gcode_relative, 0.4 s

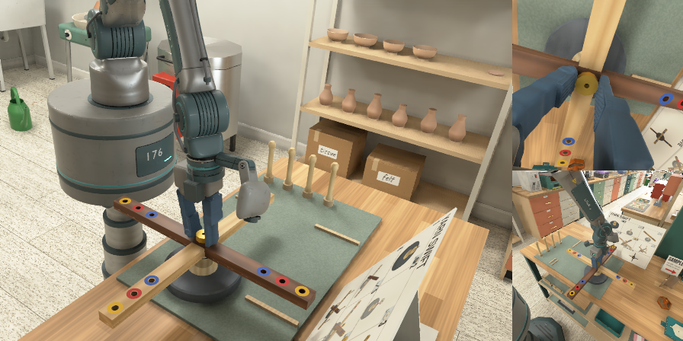R 541 -251 113, 10 -1 -99, 99 0 10, 29. Base. Camera 964 -811 654, -45 75 -48, 84 54 8

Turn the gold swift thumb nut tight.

G91 G1 X-4.8 Y-9.4 Z-0.1 A0.1 B-0.2 C-47.7 S23.2
